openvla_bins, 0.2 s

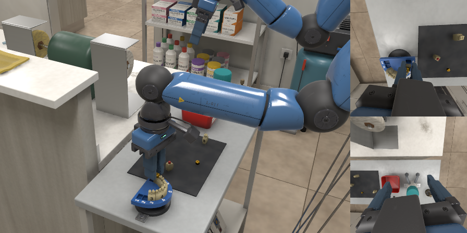R 71 -257 1149, -27 77 57, 25 -52 82, 94. L -48 123 846, -3 84 54, 61 -41 68, 17. Base. Camera 632, 4 -84 -54

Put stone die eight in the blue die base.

128 128 128 128 128 128 255 129 123 125 128 128 128 47 128 128 128
